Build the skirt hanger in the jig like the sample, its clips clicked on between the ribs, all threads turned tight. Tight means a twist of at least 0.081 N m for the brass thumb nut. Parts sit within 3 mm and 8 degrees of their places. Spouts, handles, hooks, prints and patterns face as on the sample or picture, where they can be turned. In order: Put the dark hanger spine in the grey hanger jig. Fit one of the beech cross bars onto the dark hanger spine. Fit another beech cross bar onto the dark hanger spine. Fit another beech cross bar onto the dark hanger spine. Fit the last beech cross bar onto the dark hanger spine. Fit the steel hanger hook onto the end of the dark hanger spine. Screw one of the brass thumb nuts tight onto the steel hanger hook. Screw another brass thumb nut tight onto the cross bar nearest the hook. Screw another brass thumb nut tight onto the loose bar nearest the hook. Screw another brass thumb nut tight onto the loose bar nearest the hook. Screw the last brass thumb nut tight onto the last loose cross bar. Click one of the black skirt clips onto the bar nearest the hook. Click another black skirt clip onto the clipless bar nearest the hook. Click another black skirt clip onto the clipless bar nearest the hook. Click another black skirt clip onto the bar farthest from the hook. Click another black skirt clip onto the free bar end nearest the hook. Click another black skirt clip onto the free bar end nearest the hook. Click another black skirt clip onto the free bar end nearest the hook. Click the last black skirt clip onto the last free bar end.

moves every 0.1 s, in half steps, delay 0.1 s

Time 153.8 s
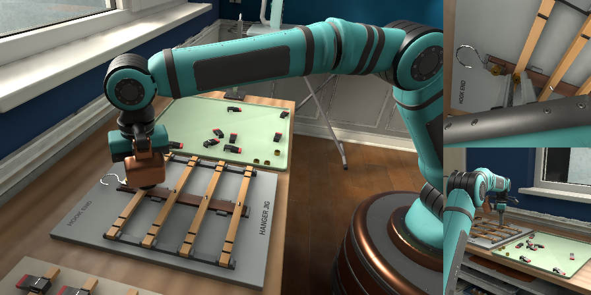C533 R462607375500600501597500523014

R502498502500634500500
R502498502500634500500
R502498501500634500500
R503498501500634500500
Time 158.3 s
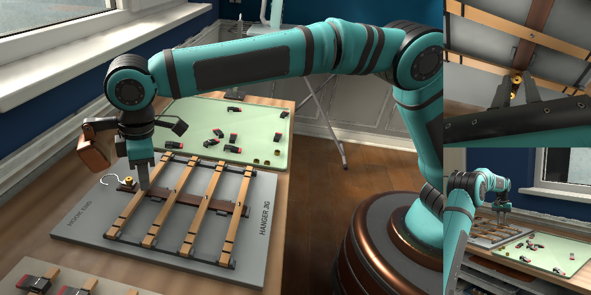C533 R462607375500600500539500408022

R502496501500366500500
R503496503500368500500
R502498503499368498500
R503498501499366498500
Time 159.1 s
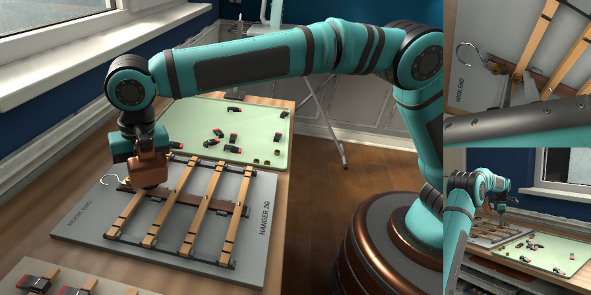C533 R462607375500600500588500547022

R502498501500366500500
R503496500500374500500
R503496501500414500500
R502496501500458500500
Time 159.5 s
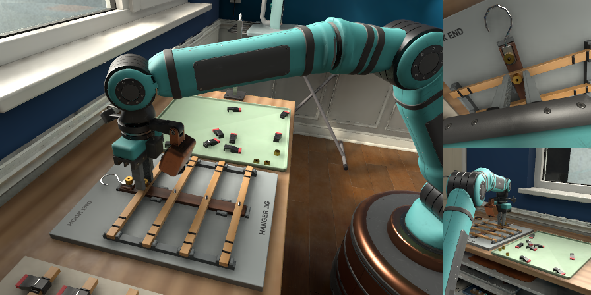C533 R462607375500600500525500597022

R502496502500488500500
hold
hold
R502496502500500500488
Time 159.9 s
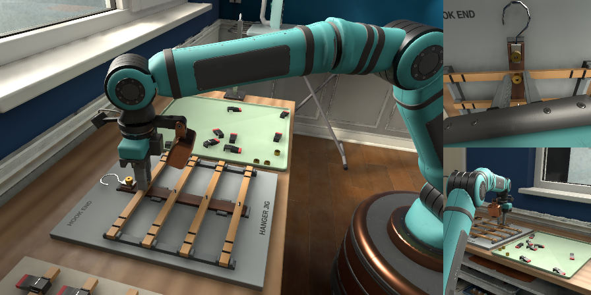C533 R462607375500600500506500600022

hold
hold
hold
R502498502500508500500
R502498502500546500496
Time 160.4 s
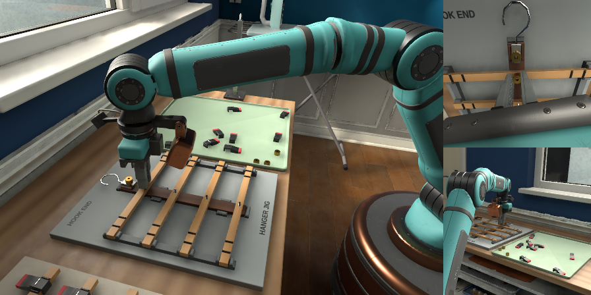C533 R462607375500600500506500600014

R502498502500590500500
R502498502500622500500
R503498501500632500500
R503498501500632500500
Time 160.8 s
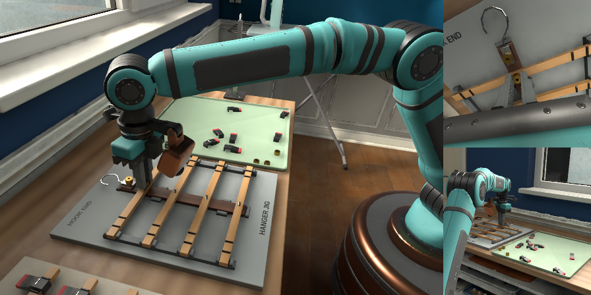C533 R462607375500600500558500582013

R501498502500632500500
R502498501499634502500
R502498501499634502500
R501498502500634500500
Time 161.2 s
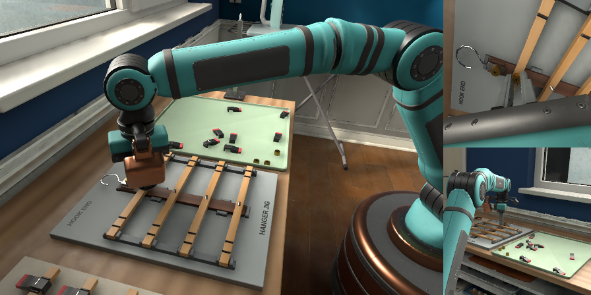C533 R462607375500600500597500523013

R502498502500634500500
R502498502500634500500
R503498501500632500500
R501498502500632500500
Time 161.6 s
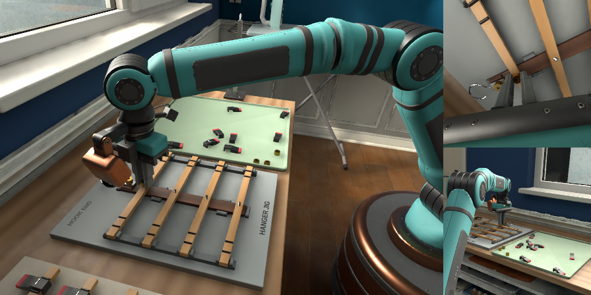C533 R462607375500600500582500443013

R501498501500634500500
R502498501500634500500
R502498501500634500500
R502498500500634500500
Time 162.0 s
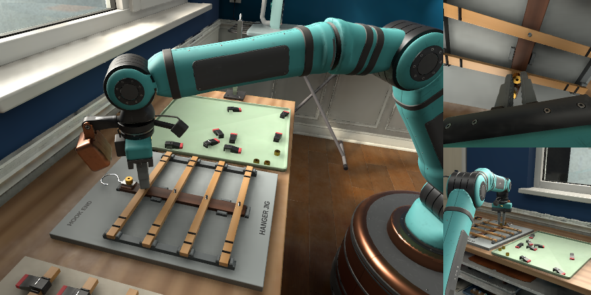C533 R462607375500600500513500401013

R502498502500634500500
R502498501500632500500
R503498501500632500500
R501498502500634500500
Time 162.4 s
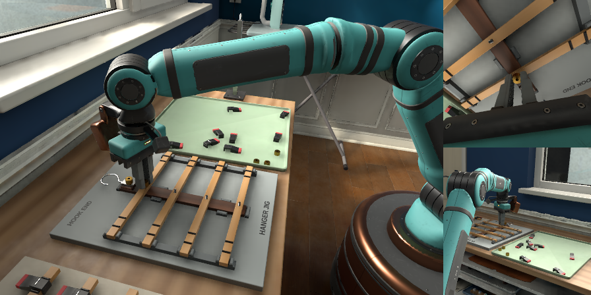C533 R462607375500600500436500423013

R502498501500634500500
R502498501500634500500
R502498500500634500500
R502498500500634500500
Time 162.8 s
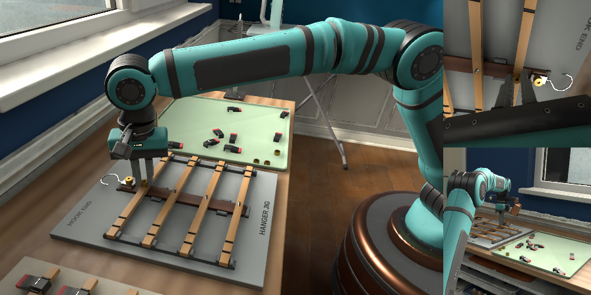C533 R462607375500600500400500496013

R502498502500632500500
R503498501500632500500
R501498502500626500500
R501498501500588500500
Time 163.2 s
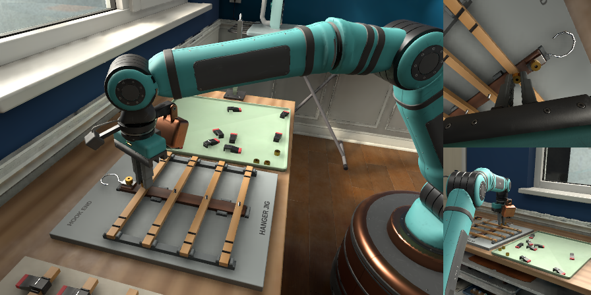C533 R462607375500600500430500571013

R502498501498544499500
hold
hold
hold
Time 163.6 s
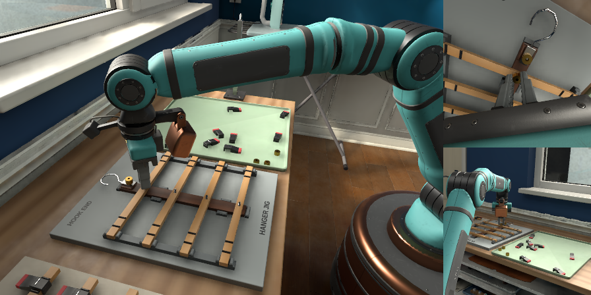C533 R462607375500600500462500593013

R502498501500502500510
R502498501500496500509
R502496501500456500500
R504496502500410500500
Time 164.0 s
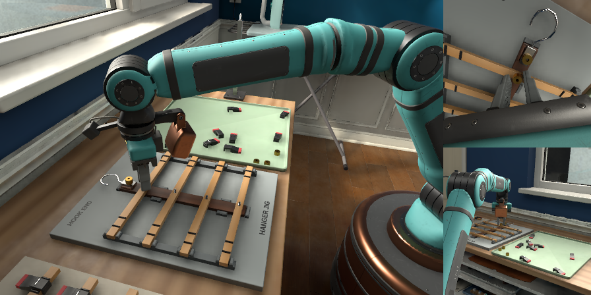C533 R462607375500600500460500592022

R504496502499378502500
R502496501499368502500
R501496501500368500500
R501496502500368500500
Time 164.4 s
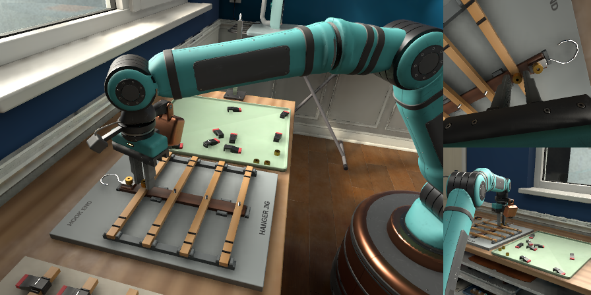C533 R462607375500600500409500542022

R503496501500366500500
R502496502500366500500
R502496502500366502500
R502498501499366502500
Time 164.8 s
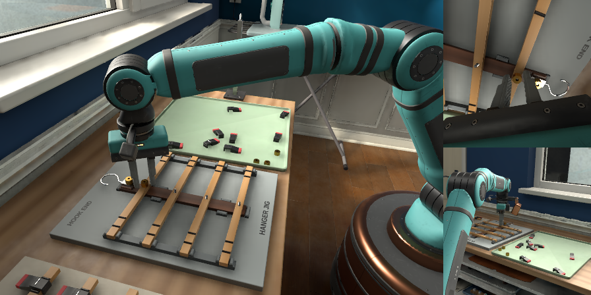C533 R462607375500600500408501462022

R502496501499366502500
R503496503500366500500
R502496503500366500500
R503498501500366500500
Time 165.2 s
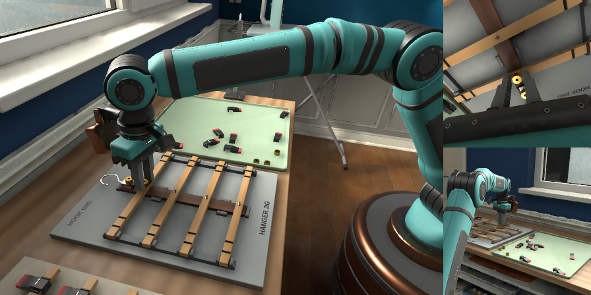C533 R462607375500600500467500406022

R502496501500366500500
R502496500500368500500
R502496502500368500500
R501496503498366499500
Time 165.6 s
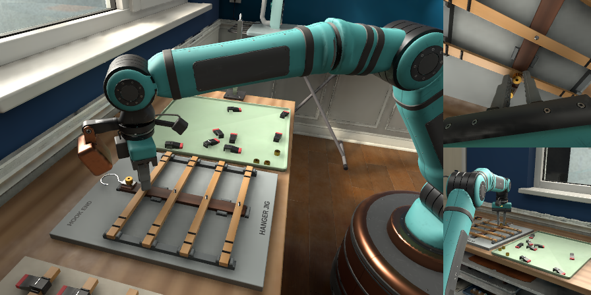C533 R462607375500600501547501412022

R502498501498366499500
R501498501499366501500
R503498501498366501500
R503496501500366500500
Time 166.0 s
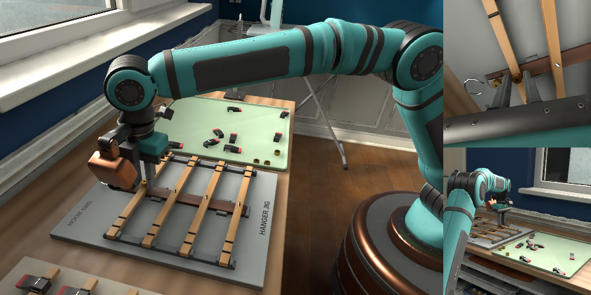C533 R462607375500600500597500476022

R502496502500366500500
R502496502500368500500
R501496502500368500500
R502496501500366500500
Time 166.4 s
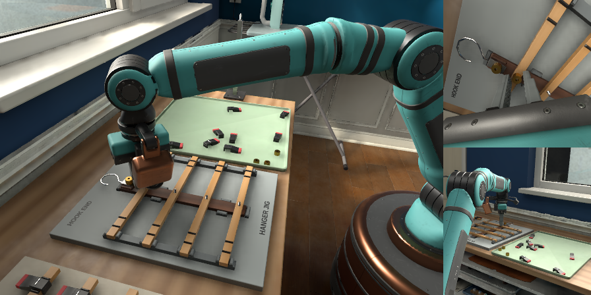C533 R462607375500600500583500555022

R502496501500366500500
R503496500500374500500
R503496501500412500500
hold
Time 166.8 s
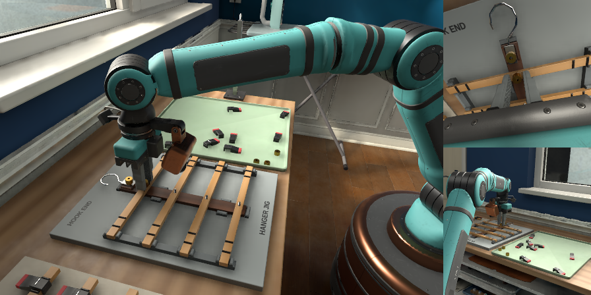C533 R462607375500600500513500599022

hold
hold
hold
R502498502500500500488
hold
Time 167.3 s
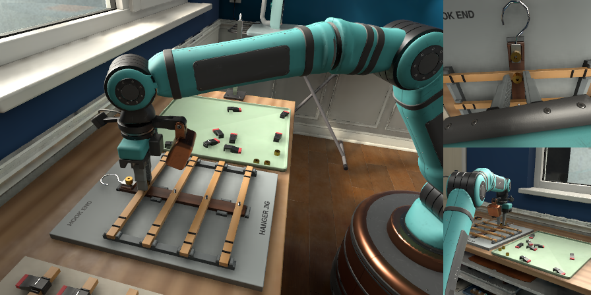C533 R462607375500600500507500600022

hold
hold
R502498502500526500495
R502498502500570500500
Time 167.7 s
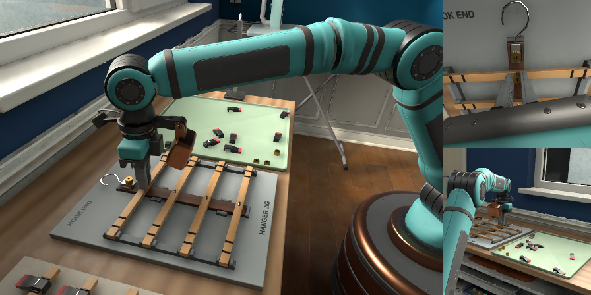C533 R462607375500600500508500600014

R502498502500608500500
R500498502500626500500
R501498502500632500500
R501498502500634500500
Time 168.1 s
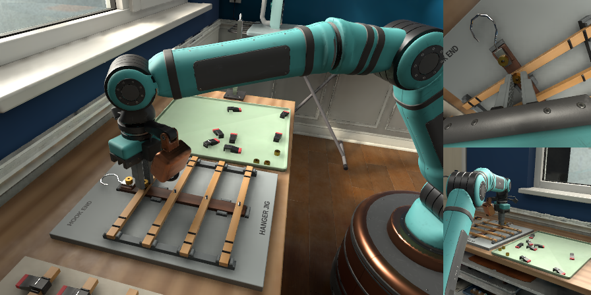C533 R462607375500600500566500575014

R501498501500634500500
R502498501500634500500
R501498503500632500500
R502498502500632500500
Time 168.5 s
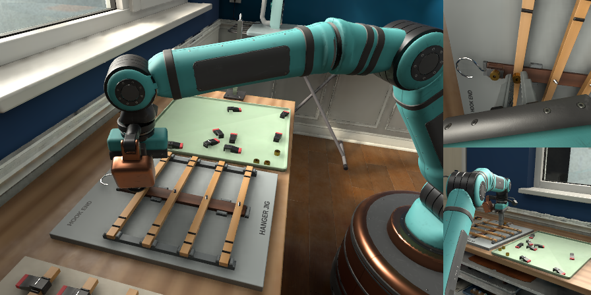C533 R462607375500600500600500501014

R502498502500634500500
R503498503500634500500
R504498503500634500500
R503498503500634500500
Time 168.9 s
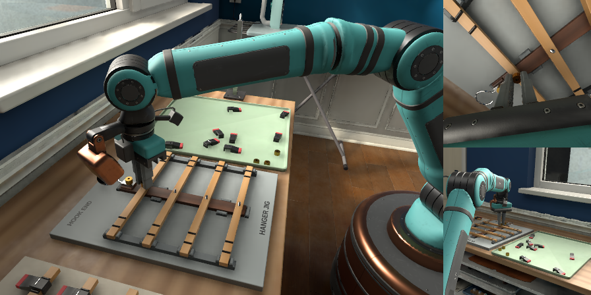C533 R462607375500600500568500427014

R503498502500634500500
R504498502500632500500
R502498500500632500500
R502498502500634500500
